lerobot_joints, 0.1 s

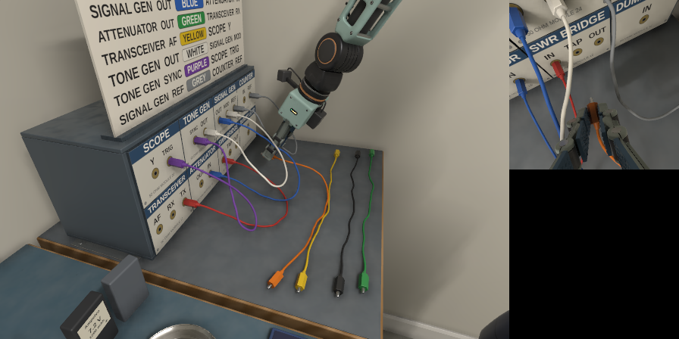R joints 24 42 15 110 7 0 -27, 623 -78 89, 51 4 -86, 9 -100 0, 14. Torso joints 445. Camera 235 477 440, 54 -67 -51, -79 -62 -3
{"j1.pos": 23.6, "j2.pos": 41.9, "j3.pos": 15.1, "j4.pos": 110.3, "j5.pos": 7.3, "j6.pos": -0.2, "j7.pos": -27.5, "grip.pos": 10, "t1.pos": 445.1}

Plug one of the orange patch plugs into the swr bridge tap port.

{"j1.pos": 20.6, "j2.pos": 41.3, "j3.pos": 12.4, "j4.pos": 110.8, "j5.pos": 9.1, "j6.pos": -0.8, "j7.pos": -25.7, "grip.pos": 0, "t1.pos": 445.2}
